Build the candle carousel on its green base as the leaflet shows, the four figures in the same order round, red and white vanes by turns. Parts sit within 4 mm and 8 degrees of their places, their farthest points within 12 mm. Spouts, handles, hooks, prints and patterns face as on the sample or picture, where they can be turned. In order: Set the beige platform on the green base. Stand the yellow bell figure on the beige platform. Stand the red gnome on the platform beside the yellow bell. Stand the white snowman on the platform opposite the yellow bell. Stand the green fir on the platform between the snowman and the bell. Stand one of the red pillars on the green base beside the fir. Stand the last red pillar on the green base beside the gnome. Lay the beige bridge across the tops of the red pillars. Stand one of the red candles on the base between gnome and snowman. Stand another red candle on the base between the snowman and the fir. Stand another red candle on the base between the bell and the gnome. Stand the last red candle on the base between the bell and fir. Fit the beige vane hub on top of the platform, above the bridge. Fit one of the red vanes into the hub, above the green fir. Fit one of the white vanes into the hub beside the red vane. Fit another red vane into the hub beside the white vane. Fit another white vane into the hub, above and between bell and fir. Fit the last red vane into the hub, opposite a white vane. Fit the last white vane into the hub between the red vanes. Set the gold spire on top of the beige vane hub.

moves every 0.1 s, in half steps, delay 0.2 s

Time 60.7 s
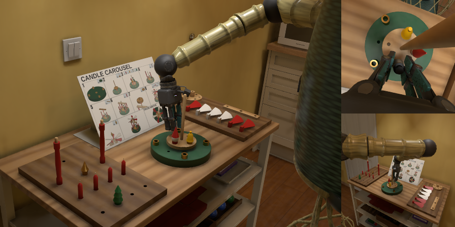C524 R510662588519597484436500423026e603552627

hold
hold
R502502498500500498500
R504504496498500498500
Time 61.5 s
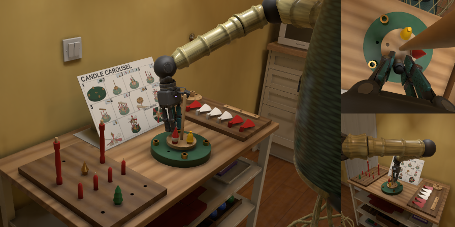C524 R510663587520597483436500423026e602552626

R500508498
R500506498
hold
hold
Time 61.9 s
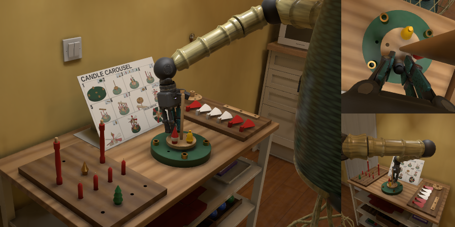C524 R510664587519597484436500423026e601553626

R500512498498500496500
R498518500495500494500
R500522500
R500522498
R502516498
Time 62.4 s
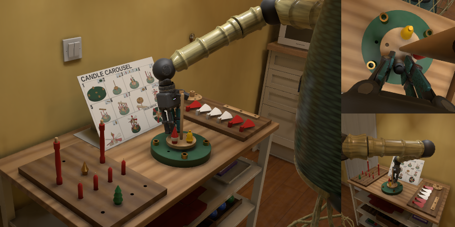C524 R510666588521596482436500423026e600554626

hold
R504506496502500502500
R503498494505500506500
R504498496
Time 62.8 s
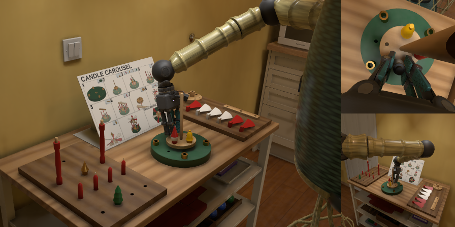C524 R510667588522596482436500423026e599554626

R504498496
R502498498
hold
R502500498500500500510
